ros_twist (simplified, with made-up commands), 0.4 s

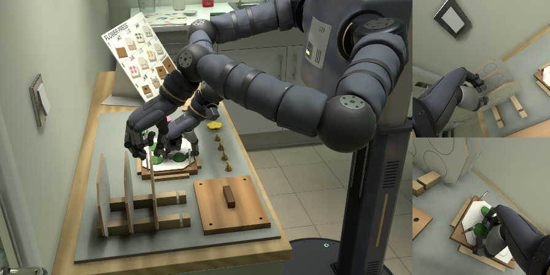R 511 35 29, 0 0 -100, 100 -4 0, 20, tips 17 22 107, 17 70 108, 6 44 69, -10 41 61, -21 40 55. L 591 253 182, 0 0 -100, -100 2 0, 15, tips 15 -32 125, 24 -61 125, 7 -62 126, -10 -40 66, -22 -39 60. Base. Camera 594 1087 635, -13 -88 -46, -99 17 -3

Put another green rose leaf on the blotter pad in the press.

right_twist: {linear: {x: 0.001, y: 0.001, z: -0.001}, angular: {x: 0.00, y: 0.00, z: 0.00}}
right_gripper: {position: 0.022}
right_thumb: {thumb_x: 0.001, thumb_y: -0.008, thumb_z: 0.003}
right_index: {index_x: -0.003, index_y: 0.014, index_z: 0.004}
right_middle: {middle_x: 0.000, middle_y: 0.000, middle_z: 0.000}
right_ring: {ring_x: 0.000, ring_y: 0.000, ring_z: 0.000}
right_little: {little_x: 0.000, little_y: 0.000, little_z: 0.000}
left_twist: {linear: {x: 0.000, y: 0.000, z: 0.000}, angular: {x: 0.00, y: 0.00, z: 0.00}}
left_gripper: {position: 0.015}
left_thumb: {thumb_x: 0.000, thumb_y: 0.000, thumb_z: 0.000}
left_index: {index_x: 0.000, index_y: 0.000, index_z: 0.000}
left_middle: {middle_x: 0.000, middle_y: 0.000, middle_z: 0.000}
left_ring: {ring_x: 0.000, ring_y: 0.000, ring_z: 0.000}
left_little: {little_x: 0.000, little_y: 0.000, little_z: 0.000}
cmd_vel: {linear: {x: 0.000, y: 0.000}, angular: {z: 0.000}}
